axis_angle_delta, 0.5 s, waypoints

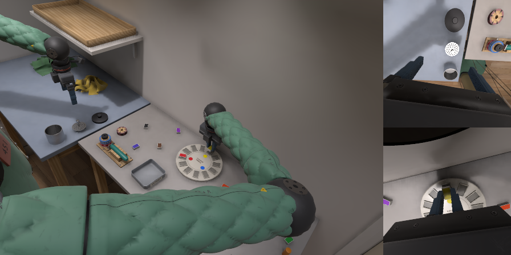R 819 11 54, 14 2 -99, 17 -99 0, 18. L 398 502 184, 0 0 -100, 0 -100 0, 110. Camera 209 -487 853, 51 54 -67, 78 -61 10

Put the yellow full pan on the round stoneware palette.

right position: 0.0 0.1 -0.4; rotation: 0.02 -0.61 -0.79 0.1; gripper: 0.0
left position: 0.0 0.0 0.0; rotation: 0.65 -0.74 -0.16 0.1
